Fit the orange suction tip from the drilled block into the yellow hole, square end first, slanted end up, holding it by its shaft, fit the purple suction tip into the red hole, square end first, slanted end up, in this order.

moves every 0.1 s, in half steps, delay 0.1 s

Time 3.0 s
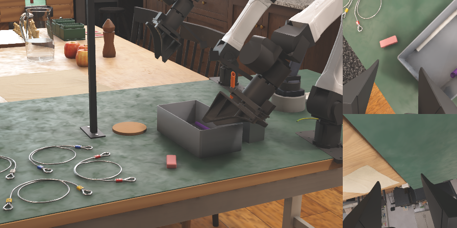C518 R494596705437574476530494405075 L526598557437577488539545580075

hold
L501494507496506498500
L499486520491514495500
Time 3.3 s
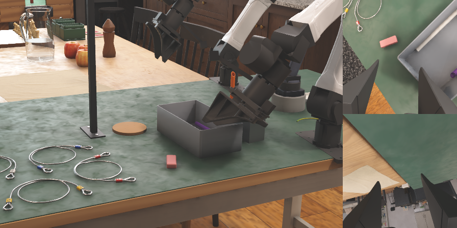C518 R494596705437574476530494405075 L526598557437577488539545580075

L499474533485524494500
L496464543481532493500
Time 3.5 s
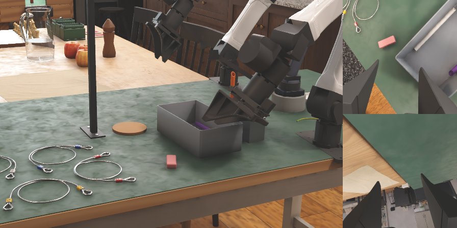C518 R494596705437574476530494405075 L526597559438578489544546577075

L499460549480538492500
L502458553480540492500
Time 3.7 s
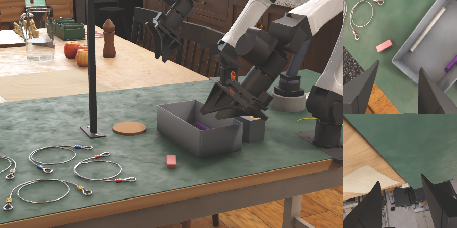C518 R494596705437574476530494405075 L525595563439579490552549570075

L507460556480540492500
L510462559482540491500
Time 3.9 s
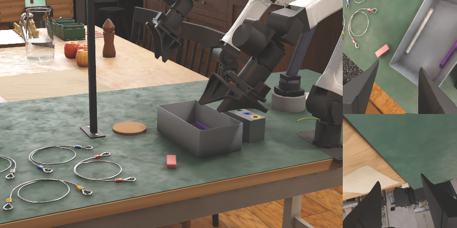C518 R494596705437574476530494405075 L525591568440580493561551560075

L515462562482542491500
L519460564482542491500
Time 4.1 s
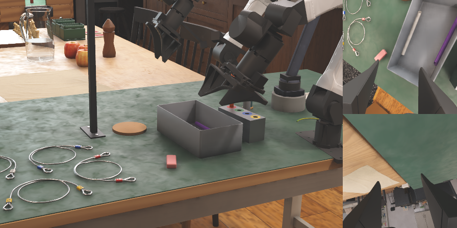C518 R494596705437574476530494405075 L526588573442581496569552550075

L522460566481542493500
L525460565481542493500
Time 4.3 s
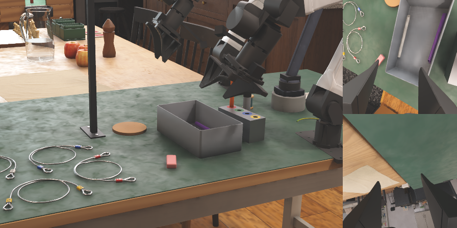C518 R494596705437574476530494405075 L528585578444583499576552538075

L530464563484542492500
L533466562484542492500
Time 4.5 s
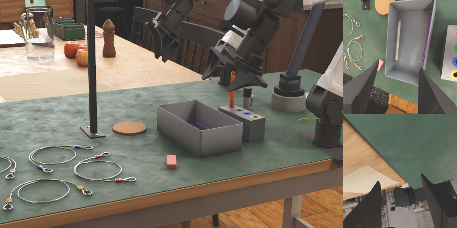C518 R494596705437574476530494405075 L530582584446584501581552526075

L536470561484542492500
L538470561483544493500
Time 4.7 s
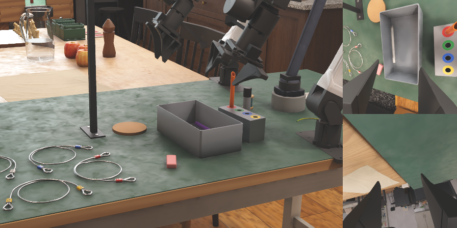C518 R494596705437574476530494405075 L532580589449586504585550513075

L542472558481544493500
L542474553481542493500
